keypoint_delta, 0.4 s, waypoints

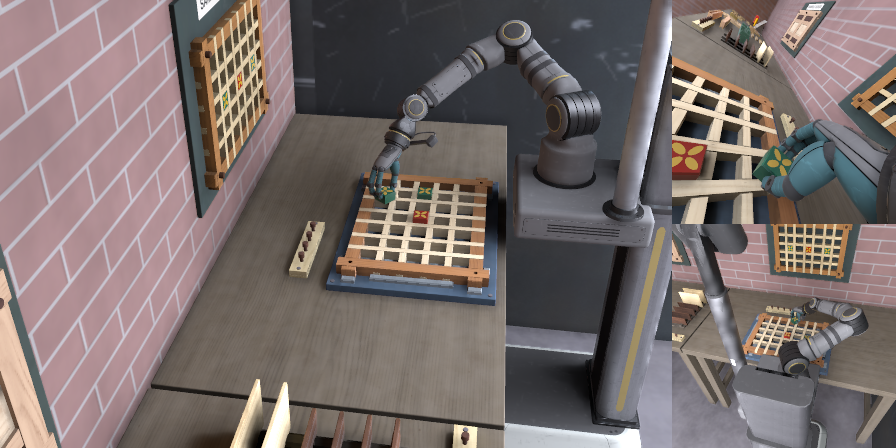R 98 991 1691, -2 98 -19, -73 -15 -67, 31, tips 14 17 104, 18 60 106, 3 60 105. Base. Camera 1072, -1 54 84, 100 2 0

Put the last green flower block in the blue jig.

R539507381497498504548502505t502525492i499483496m500492498
